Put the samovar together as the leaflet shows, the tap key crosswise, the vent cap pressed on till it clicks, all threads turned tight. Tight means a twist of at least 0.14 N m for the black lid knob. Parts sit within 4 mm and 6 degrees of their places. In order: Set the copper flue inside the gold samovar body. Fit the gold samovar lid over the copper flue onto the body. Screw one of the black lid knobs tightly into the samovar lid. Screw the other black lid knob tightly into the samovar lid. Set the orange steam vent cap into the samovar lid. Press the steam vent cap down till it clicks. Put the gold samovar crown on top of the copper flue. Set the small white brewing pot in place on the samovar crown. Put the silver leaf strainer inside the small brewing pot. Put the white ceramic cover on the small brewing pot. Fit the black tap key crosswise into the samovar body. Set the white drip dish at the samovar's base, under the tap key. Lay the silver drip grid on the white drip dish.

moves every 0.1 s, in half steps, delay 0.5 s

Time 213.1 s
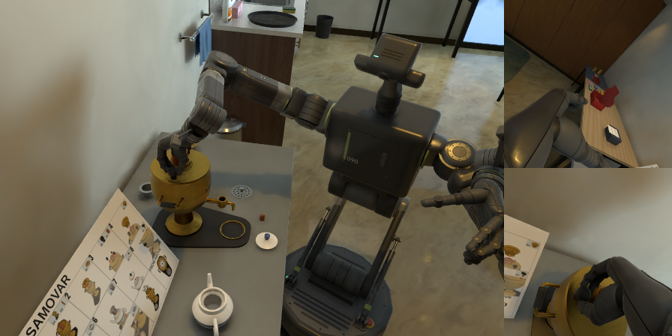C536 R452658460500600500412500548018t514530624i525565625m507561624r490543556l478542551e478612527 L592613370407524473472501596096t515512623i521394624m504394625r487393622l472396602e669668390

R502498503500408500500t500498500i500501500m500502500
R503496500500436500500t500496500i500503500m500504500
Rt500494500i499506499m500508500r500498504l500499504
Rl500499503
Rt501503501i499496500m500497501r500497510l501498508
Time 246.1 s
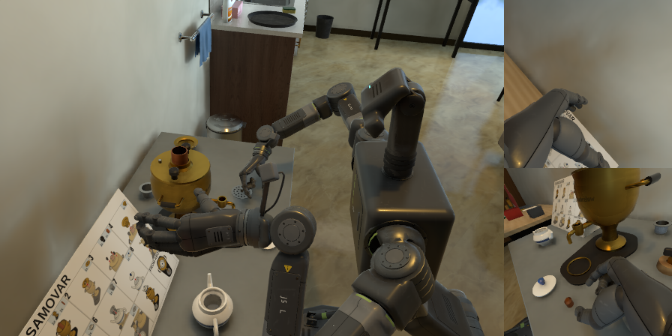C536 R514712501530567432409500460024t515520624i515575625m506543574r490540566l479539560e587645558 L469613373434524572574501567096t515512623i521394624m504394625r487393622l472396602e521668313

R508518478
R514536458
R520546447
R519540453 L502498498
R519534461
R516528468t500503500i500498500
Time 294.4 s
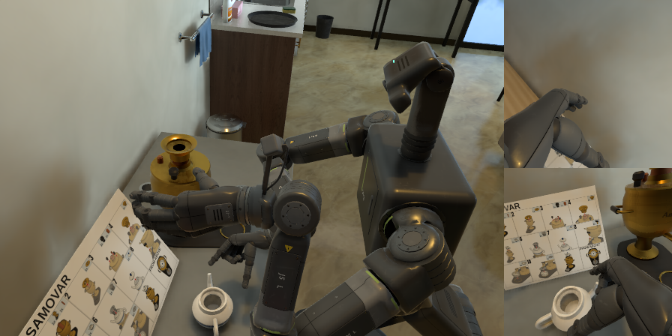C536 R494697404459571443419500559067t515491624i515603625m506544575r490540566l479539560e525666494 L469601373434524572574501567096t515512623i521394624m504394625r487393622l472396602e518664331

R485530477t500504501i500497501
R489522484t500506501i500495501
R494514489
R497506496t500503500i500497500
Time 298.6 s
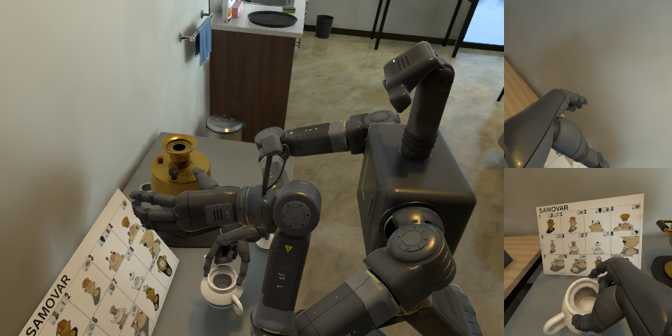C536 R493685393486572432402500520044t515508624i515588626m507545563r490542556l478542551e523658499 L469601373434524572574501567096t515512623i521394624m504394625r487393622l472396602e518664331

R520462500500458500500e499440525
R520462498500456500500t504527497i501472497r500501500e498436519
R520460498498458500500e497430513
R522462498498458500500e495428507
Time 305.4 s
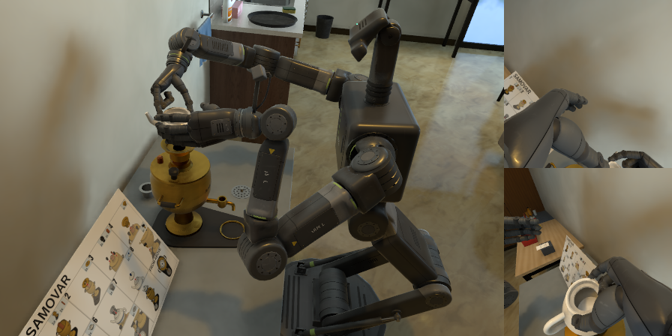C536 R453623477540571443418500443044t515507625i515588626m507545563r490543556l478542551e514615560 L465601436434524572574501567096t515512623i521394624m504394625r487393622l472396602e514664394

R504518499
R502516502
R502514502
R502514502
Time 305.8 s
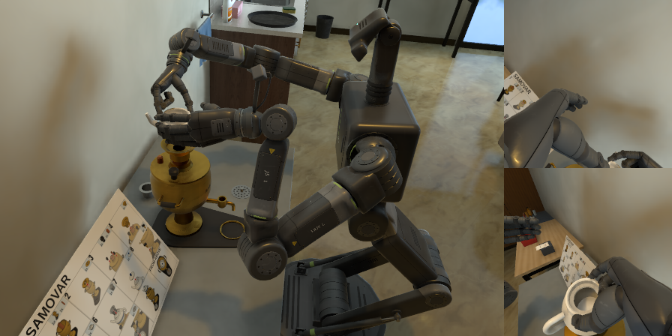C536 R453624476540572443418500443044t515507625i515588626m507545563r490543556l478542551e514616561 L465601436434524572574501567096t515512623i521394624m504394625r487393622l472396602e514664394

R502512502
R503508504
hold
hold
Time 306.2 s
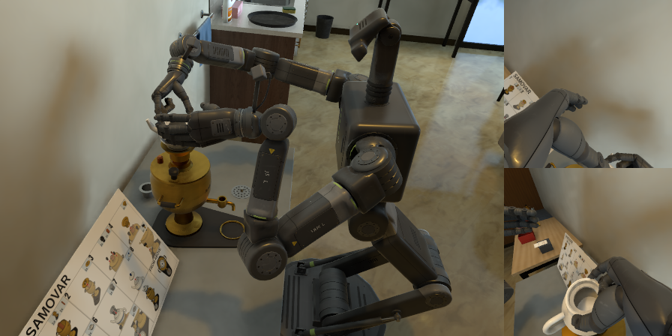C536 R453628476539573444418500443044t515507625i515588626m507545563r490543556l478542551e514618562 L465601436434524572574500567096t515512623i521394624m504394625r487393622l472396602e514664394

hold
R503498504500506500500
R503498505500510500500
hold
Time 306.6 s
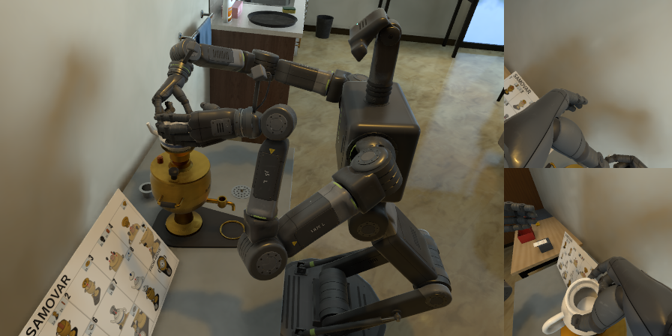C536 R453630476539573444418499443044t516507625i515588626m507545563r490543556l478542551e514619562 L465601436434524572574501567096t515512623i521394624m504394625r487393622l472396602e514664394

R505500503t500521498i501479498
Rt500507500i500493500
Rt500499500i500501500
Rt500498500
Rt500498500i500501500
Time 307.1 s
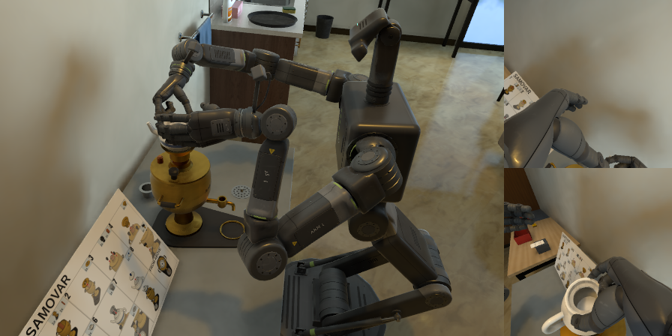C536 R453630476537573442416500446044t516507625i515588626m507545563r490543556l478542551e515619564 L465601436434524572574501567096t515512623i521394624m504394625r487393622l472396602e514664394

Rt500498500i500501500
Rt500493500i500506500m500500502r500499501l500499501
R502496502t499490500i500511499m500499506r500500503
Ri500509499r500499504l501498505
Ri500503500m500500506r500499503l501499504
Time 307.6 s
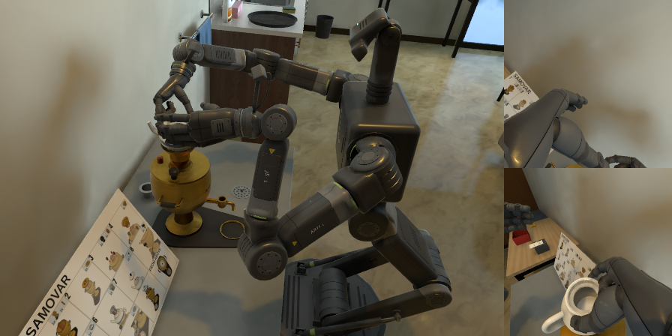C536 R453631476537573442416500446049t516504625i515591626m507545563r490543556l478542551e515619564 L465601436434524572574500567096t515512623i521394624m504394625r487393622l472396602e514664394

Ri500498501m499500506r500497504l501498504
R498488509r500498504l500500504
R493476516i500499500
R485460528m500500501r500500502
R481450539r500500502l501500502
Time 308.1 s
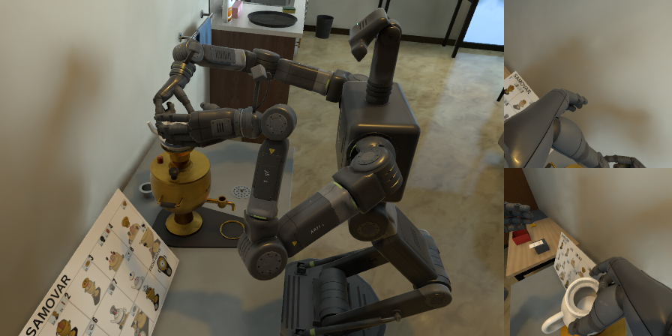C536 R453631476537573442416500446063t515494625i515601625m507544568r490542559l478540554e515619564 L465601436434524572574501567096t515512623i521394624m504394625r487393622l472396602e514664394

R475440548e500464480
R473438548e501458473
R482456534
hold
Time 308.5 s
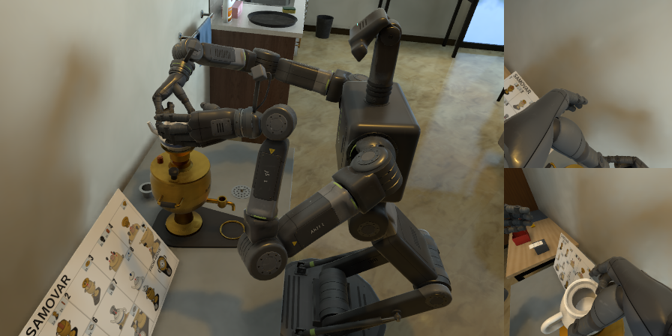C536 R452628478536573442416500446063t515494625i515599626m506544574r490540564l478539558e514618563 L465601436434524572574501567096t515512623i521394624m504394625r487393622l472396602e514664394

hold
hold
R504492511500516500500t500497499i500503499
R506488519500532500500i500504499
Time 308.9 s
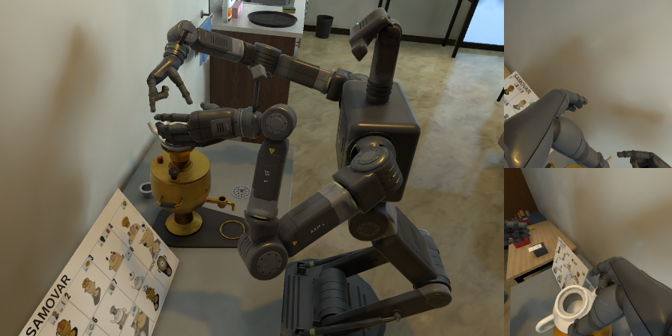C536 R447618486536573442416499446063t515494625i515599625m506544574r490540565l479539560e515611559 L465600436434524572574501567096t515512623i521394624m504394625r487393622l472396602e514664394

R511484526500542500500
R515484523498544500500
R515482522498544500500
R516484519498544500500
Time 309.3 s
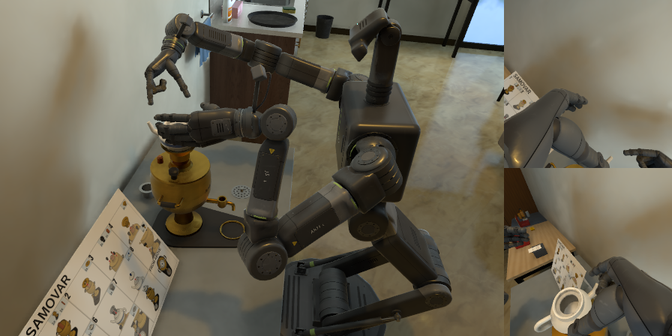C536 R446617487536573442416500446063t515494625i515599625m506544574r490540566l479539560e515611561 L465601436434524572574500567096t515512623i521394624m504394625r487393622l472396602e514664394

R520484518500542500500e537456541
R525486513500542500500e542448536
R530486508498542500500e541448528
R533490501498542498500
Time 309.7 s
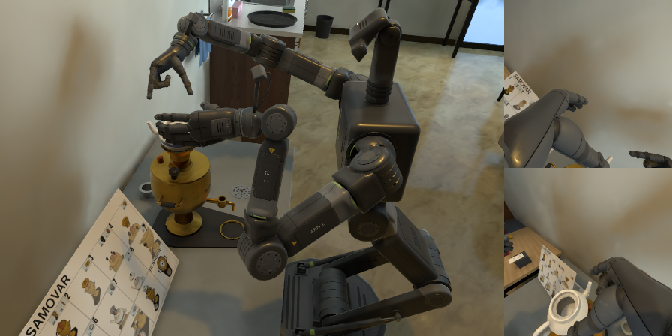C536 R447614490520573434404499471068t515491624i515603624m506544574r490540566l479539560e521608574 L465600436434524572574501567096t515512623i521394624m504394625r487393622l472396602e514664394

R532494496498544498500
R531498490500544498500
R531500483500544500500
R531500481498542500500
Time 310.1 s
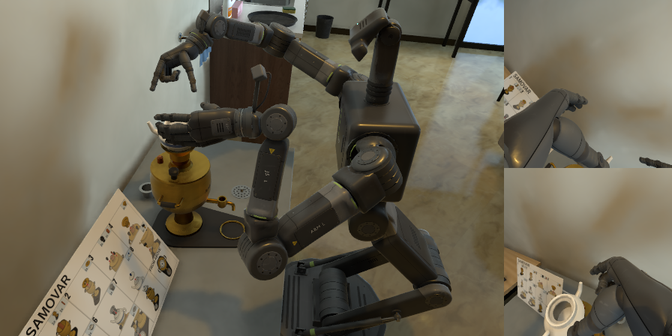C536 R450612493500573431400499498068t515491624i515603624m506544574r490540566l479539560e529599582 L465601436434524572574501567096t515512623i521394624m504394625r487393622l472396602e514664394

R531502479498542500500
R529504480498542500500e503456454
R528508478500544500500
R530508478500544500500
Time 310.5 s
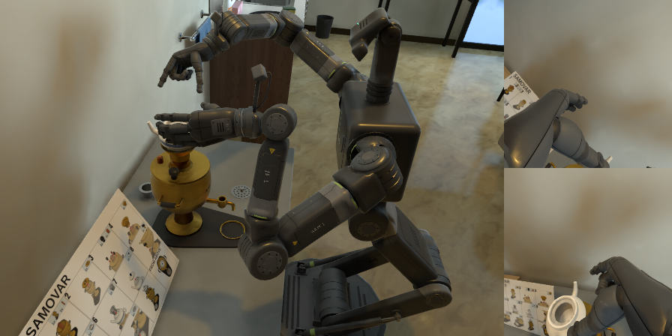C536 R455611492481572433404500526068t515491624i515603624m506544574r490540566l479539560e533590581 L465601436434524572574501567096t515512623i521394624m504394625r487393622l472396602e514664394

R530512476498544500500
R528512476498542500500
R526520478498544500500
R522522485500540500500e493478428
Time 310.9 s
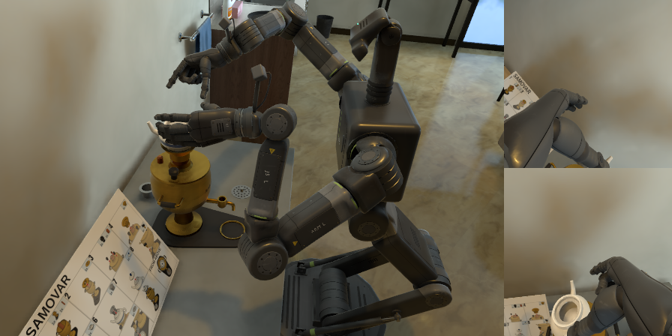C536 R459612489463571440414499552068t515491624i515603624m506544574r490540566l479539560e534582573 L465601436434524572574501567096t515512623i521394624m504394625r487393622l472396602e514664394

R515518493500528500500
hold
hold
hold
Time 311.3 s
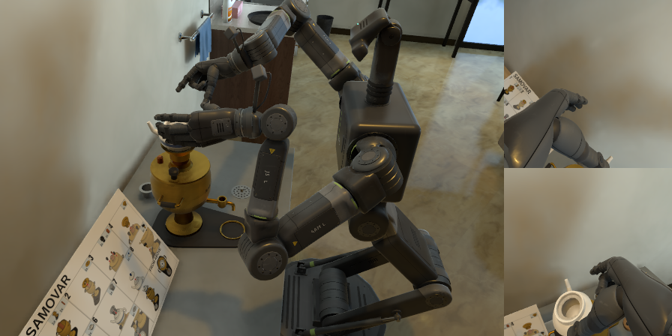C536 R464614484448571452432500574068t515491624i515603624m506544574r490540566l479539560e532577560 L465601436434524572574501567096t515512623i521394624m504394625r487393622l472396602e514664394

hold
hold
hold
R502498502
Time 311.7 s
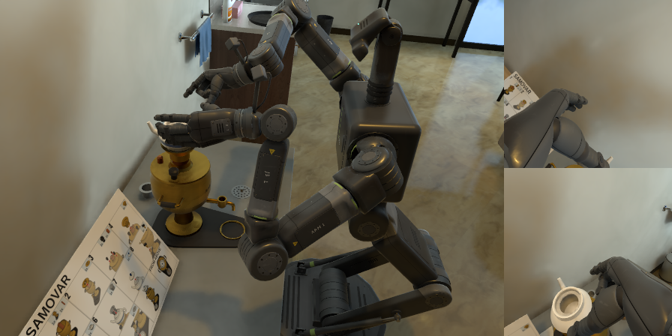C536 R466617483440570461445500584068t515491624i515603624m506544574r490540566l479539560e532575554 L465601435434524572574500567096t515512623i521394624m504394625r487393622l472396602e514664394

hold
hold
hold
hold
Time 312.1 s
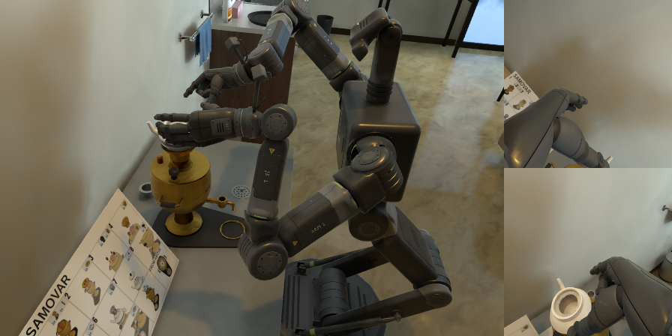C536 R466617483441571461445500583068t515491624i515603624m506544574r490540566l479539560e532575554 L465601436434524572574501567096t515512623i521394624m504394625r487393622l472396602e514664394

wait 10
R486518493t500502501i500496501
R472538481t500503501
R462550475
R463544477t500502500
R469536480
R476530484
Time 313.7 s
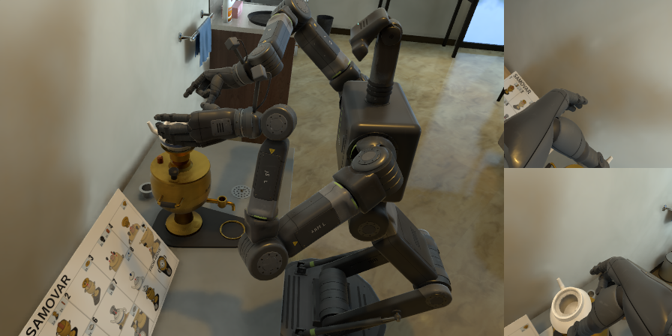C536 R465618483441570461445500583067t515491624i515603625m506544574r490540566l479539560e531575554 L465600436434524572574501567096t515512623i521394624m504394625r487393622l472396602e514664394

R484520491
R491512494e495506487
R495506497
hold
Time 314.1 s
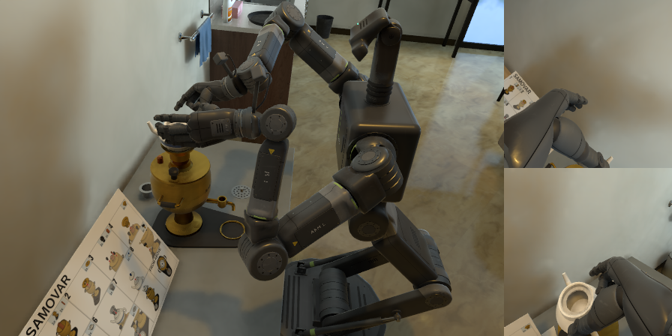C536 R457627478441571461445500583063t515494624i515600625m506544574r490540566l479539560e526581548 L465601436434524572574500568096t515512623i521394624m504394625r487393622l472396602e514664394

hold
Rt500503500i500497500
Rt500506500i500495500
Ri500495500
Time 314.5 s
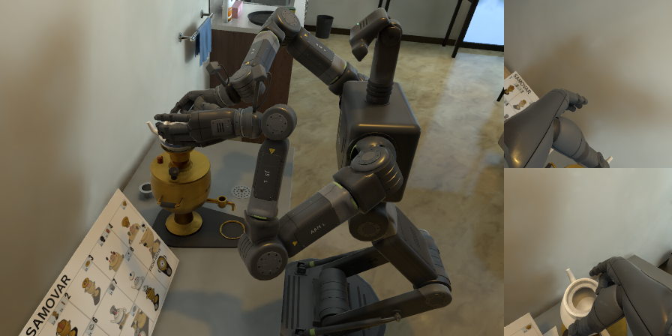C536 R455631476441571461445500583063t515494624i515600625m506544574r490540566l479539560e524583545 L465601436434524572574501567096t515512623i521394624m504394625r487393622l472396602e514664394

Rt500505500i500496500
Rt500505500i500495500
Rt500506500
Rt500505500i500496500
Rt500501500i500495500
Rt500504500i500497500
Rt500511500i500491500m500500498r500501498l500500498
Rt500519500i501485500m500500497r500500497
Rt500519500i501483500m500500497l501500497
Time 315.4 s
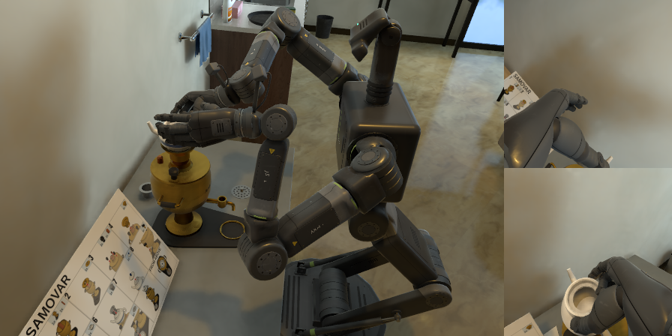C536 R455631476441571461445500583048t515503624i515589625m506544574r490540566l479539560e524583545 L465601436434524572574501567096t515512623i521394624m504394625r487393622l472396602e514664394

Rt501520499i502481499m500500497r500500497
Ri501481499m500500497r500500497l501501497
R503498504500498500500m500500497
R501498504500486500500m500500497r500500497l500500498
R501498506500472500500m500500497l500500498
R499498506500462500500
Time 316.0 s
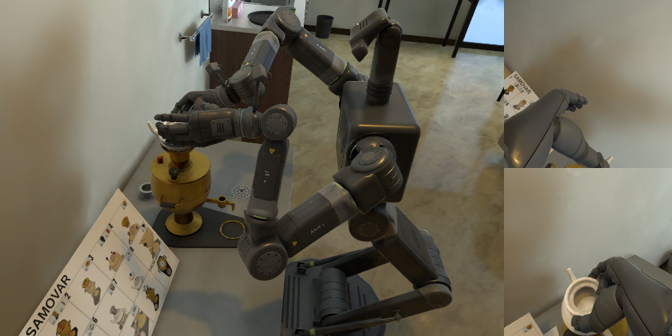C536 R455631476441571461445500583045t515506625i515588625m506544570r490540562l479539557e524583545 L465601436434524572574501567096t515512623i521394624m504394625r487393622l472396602e514664394

R500498508500458500500t500519499m500500497r500501498l500501498e505512562
R497498507498458500500e506512560
R499498504498458500500
R499498504500460500500m500501498r500501499l500501498
R499498504500460500500
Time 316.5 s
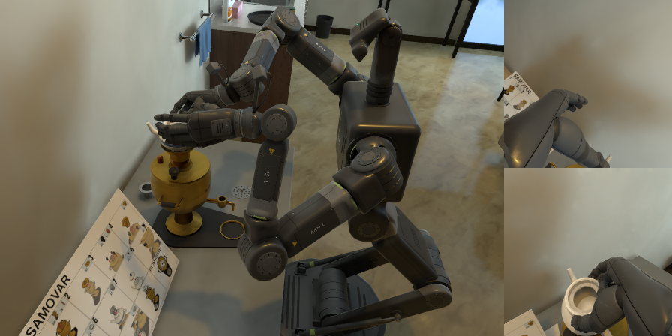C536 R455631476446571455436500577045t516506625i515588625m506544566r490540559l479540554e524584552 L465601436434524572574500567096t515512623i521394624m504394625r487393622l472396602e514664394

R497498505500460500500
R497498505498460500500r499501499
R496498503500460500500e502522532
R496498503500460500500
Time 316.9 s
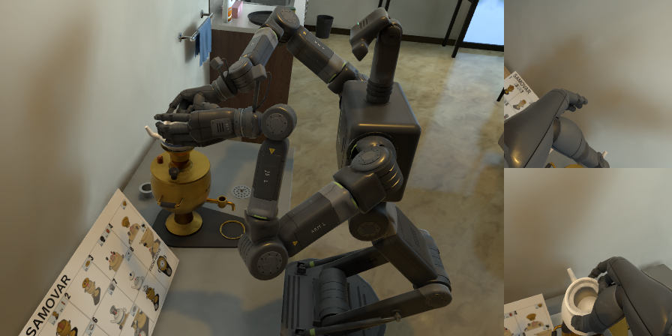C536 R454631476460570442418500557045t515506625i515588625m506544564r490541557l478541552e525587563 L465600436434524572574501567096t515512623i521394624m504394625r487393622l472396602e514664394

R496498503500458500500
R496498503498460500500
R496498503498460500500
R496498503500460500500
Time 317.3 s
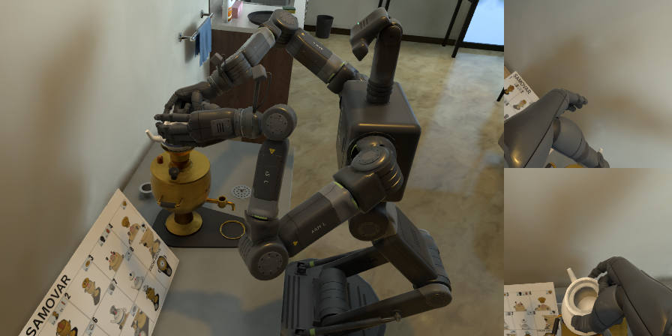C536 R454631476476571433406500533046t515506625i515588625m506545562r490542556l478541551e526592571 L465601436434524572574501567096t515512623i521394624m504394625r487393622l472396602e514664394

R496498501500458502500
R496498501500458502500
R498498500500460502500e475554487
R498498500500460500500
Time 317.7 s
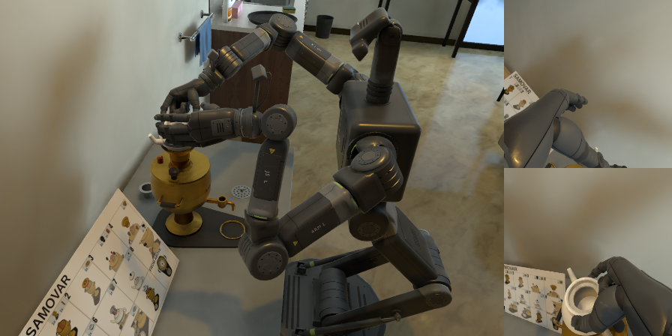C536 R454631476495570429400500508046t515506625i515588625m506545562r490542556l478542551e525598575 L465601436434524572574501567096t515512623i521394624m504394625r487393622l472396602e514664394

R498498498500458500500
R498498498500458500500
R498498498500458502500
R500498498498462502500
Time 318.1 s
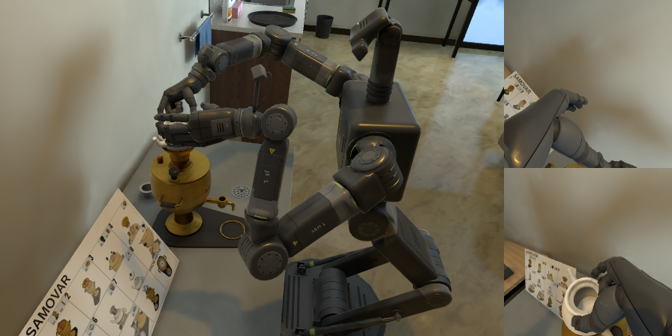C536 R453631477513570430402500481046t515506625i515588625m506545562r490542556l478542551e521608575 L465601436434524572574501567096t515512623i521394624m504394625r487393622l472396602e514664394

R502498500498474500500
Rt500514499i501486500r500501500
Rt500505500i500495500
Rt500499500i500501500r500499500
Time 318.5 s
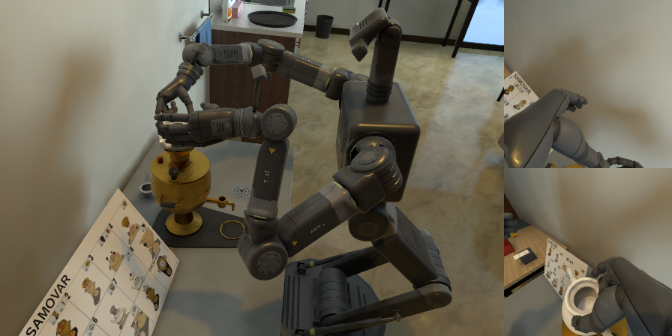C536 R453631476531570436410501456046t515506625i515588625m506545562r490542556l478542551e516616568 L465601436434524572574501567096t515512623i521394624m504394625r487393622l472396602e514664394

Rt500499500i500501500r500499500
Rt500498500i500502500
Rt500498500i500502500
Rt500494500i500506500m500499502r500500501l500499501
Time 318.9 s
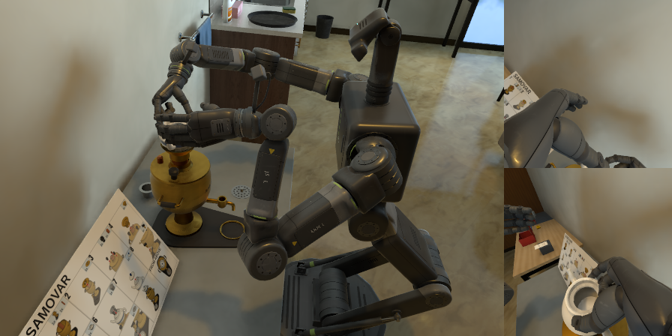C536 R453631476540570441418500443046t515506624i515588625m506545562r490542556l478542551e514619563 L465601436434524572574500567096t515512623i521394624m504394625r487393622l472396602e514664394

Rt500491500i500508500m500499506r500498503
Rr500499506l500499504
Rm500500506r500499504
R500496502m500500506r500500503l501499506
R498488509m500500505r500500502
R493480516m500500504r500500502l501499504
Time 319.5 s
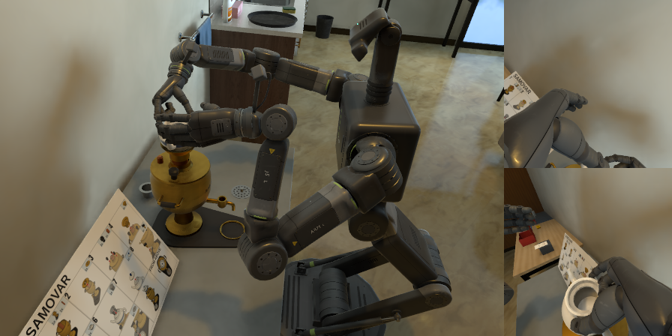C536 R453631476540570441417500444057t514498624i514596625m506544564r490541557l478541551e514619563 L465601436434524572574501567096t515512623i521394624m504394625r487393622l472396602e514664394

R486466529t501500500r500500502
R477454539r500500502
R469440549r500500502
R469438549r500500502
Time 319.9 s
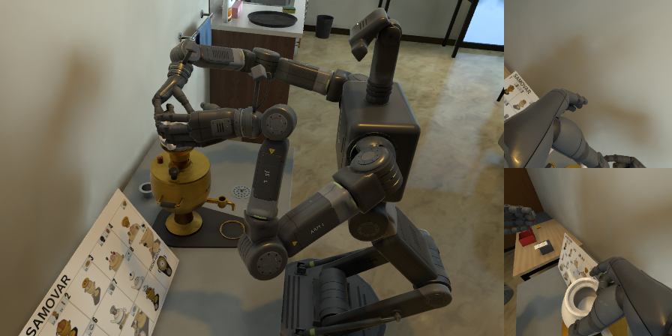C536 R453630477540570441417500444063t514494624i514599625m506544572r490540562l478539557e514618563 L465601436434524572574501567096t515512623i521394624m504394625r487393622l472396602e514664394

R480456533
R493480516
hold
hold
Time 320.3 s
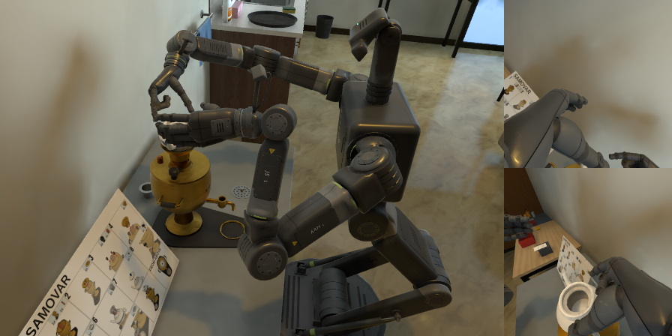C536 R448623483540570441417500444063t515494624i514599625m506544574r490540565l479539559e514615560 L465601436434524572574501567096t515512623i521394624m504394625r487393622l472396602e514664394

R489514527500508500500t500503500i501496500e501504514
R475534548498516498500t500504501i501496501e505516534
R467560566496524499500t500509502i501491502m500500498r500500498l500500499e508534558
R469580566496526499500t500501500i500499500m501500500r500501500l500500501e511550565
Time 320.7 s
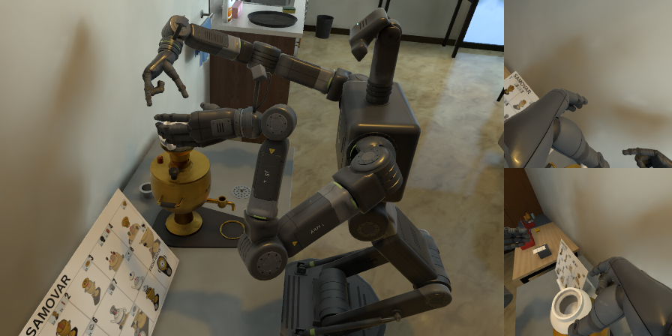C536 R445618487540570441417500444063t515494624i514599625m506544574r490540566l479539559e514611556 L465601436434524572574501567096t515512623i521394624m504394625r487393622l472396602e514664394

R472592561496528499500t500506500i500493500m500500499r500500499l500500499e516558566
R476600554495528497500t500511500i500489500m500500497r500500497l501501498e518560560
R481602547494528499500t500498499i500503499m500500501r500500501l501500500e522562557
R483606544496528499500l500500501e520556549
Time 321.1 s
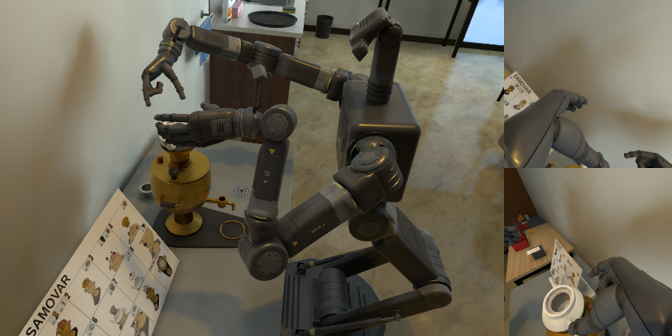C536 R441623494536569437413500451056t515498625i515595626m506544574r490540566l479539559e515614562 L465601436434524572574501567096t515512623i521394624m504394625r487393622l472396602e514664394

R483604544496528499500r500500502
R483606544496528499500r500500501
R482608542494528499500
R484608540494530499500
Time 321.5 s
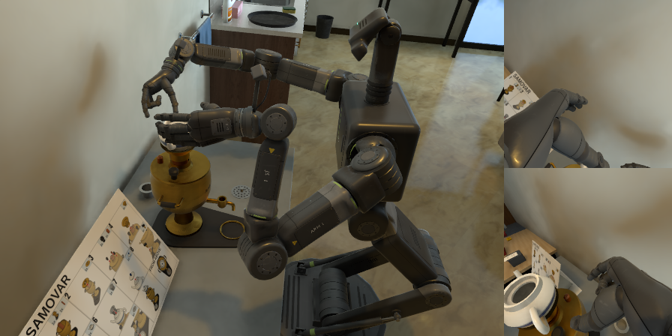C536 R435642504524567430405500467043t515507625i515586626m506544572r490540564l479539558e518625574 L465600436434524572574501567096t515512623i521394624m504394625r487393622l472396602e514664394

R483606538494530499500e518550517
R483606536496528501500e516548509
R483606536496528501500e513550502
R482610534496528501500e511556494
